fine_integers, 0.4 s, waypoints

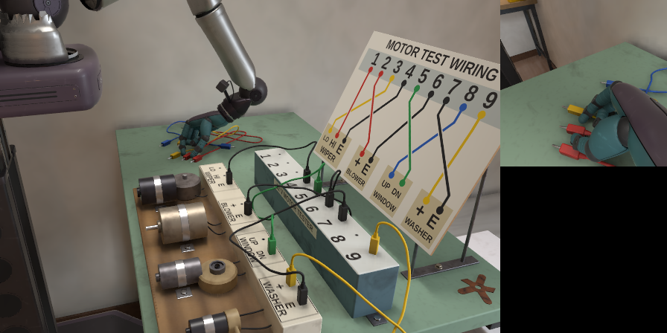R 355 147 14, -49 -40 -78, -64 77 0, 7, tips 16 31 124, 15 63 125, 6 44 74, -10 40 66, -22 39 59. Base. Camera 148 -930 489, 30 85 -43, 94 -33 0
35487,14707,1429,8407,-23360,2971,733,1550,3109,12425,1543,6321,12492,623,4364,7399,-971,3999,6560,-2152,3890,5922,0,0,0

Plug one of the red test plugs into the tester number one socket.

35487,14707,629,8454,-23398,2955,0,1598,4039,12125,1654,5465,12271,620,4363,7252,-978,4025,6501,-2107,3967,5877,8,23,3
